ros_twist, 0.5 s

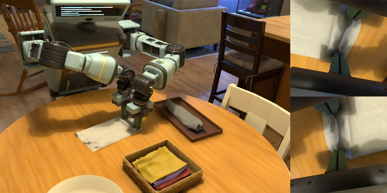R 443 55 14, 4 1 -100, 14 -99 0, 2. L 545 62 14, -7 -5 -100, -15 99 -4, 3. Base. Camera 1450 -469 717, -75 47 -47, 51 86 5

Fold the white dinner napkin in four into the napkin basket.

right_twist: {linear: {x: -0.002, y: -0.004, z: 0.040}, angular: {x: 0.01, y: -0.04, z: -0.05}}
right_gripper: {position: 0.003}
left_twist: {linear: {x: 0.000, y: 0.001, z: 0.051}, angular: {x: 0.04, y: -0.02, z: -0.07}}
left_gripper: {position: 0.003}
cmd_vel: {linear: {x: 0.000, y: 0.000}, angular: {z: 0.000}}
